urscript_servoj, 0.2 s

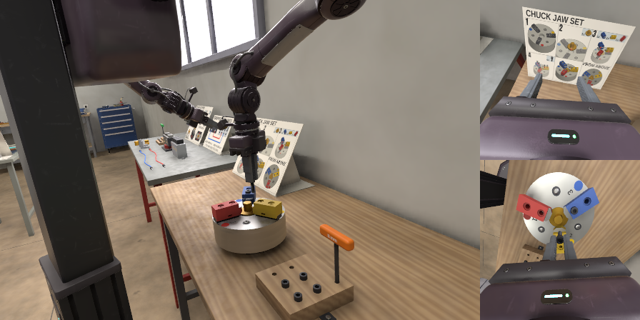R joints 81 20 -117 109 -64 -17 -106, 331 -50 974, 0 0 -100, 98 22 0, 13. L joints 86 82 -131 106 11 -14 -95, 540 374 1060, 81 -14 -57, -18 -98 0, 70. Torso joints 935. Base. Camera -198 -628 1232, 63 73 -26, 74 -67 -10
servoj([1.4163, 0.3433, -2.0449, 1.8946, -1.1090, -0.3018, -1.8450]) # right
rq_move(224) # right
servoj([1.4962, 1.4350, -2.2837, 1.8551, 0.1877, -0.2523, -1.6579]) # left
rq_move(93) # left
set_torso([0.935])
set_base([0.000, 0.000, 0.0000])

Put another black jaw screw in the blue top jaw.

servoj([1.4559, 0.1860, -2.0611, 1.7345, -1.0825, -0.1933, -2.2328]) # right
rq_move(254) # right
servoj([1.4962, 1.4355, -2.2837, 1.8561, 0.1882, -0.2521, -1.6585]) # left
